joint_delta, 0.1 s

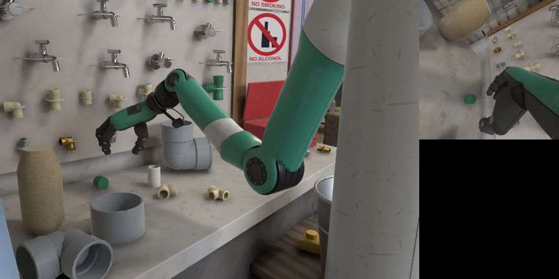R joints -43 17 102 32 -74 -75, 482 521 126, 43 31 -85, -38 91 14, 60, tips 21 18 153, 30 98 155, 6 98 154. Camera -595 178 428, 97 8 -24, 8 -100 1

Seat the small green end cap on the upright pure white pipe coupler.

R499505475541501396501t500499500i500500500m500500500
